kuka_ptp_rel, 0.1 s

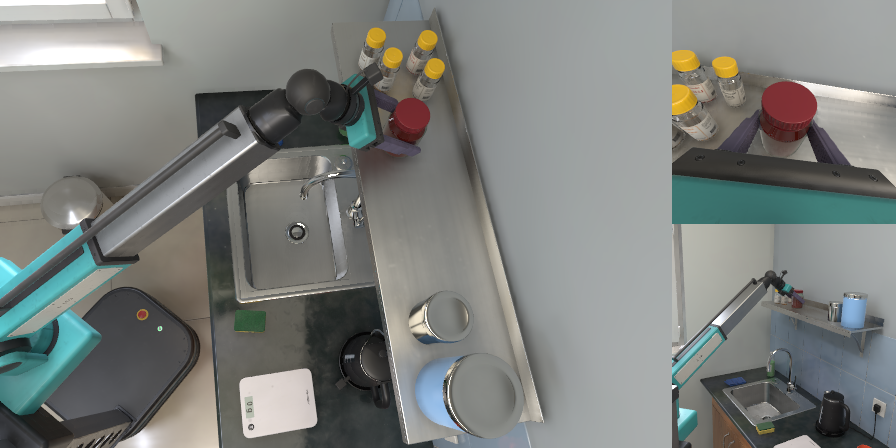R joints 26 123 361 -17 -71 17, 871 -475 1561, 58 -58 -58, -71 -71 0, 79. Torso joints 715. Camera 337 -548 2359, 33 8 -94, 59 -80 13

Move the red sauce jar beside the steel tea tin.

PTP_REL {A1 0.01, A2 0.27, A3 3.6, A4 0.04, A5 -0.28, A6 -0.09}
GRIP(69.7)
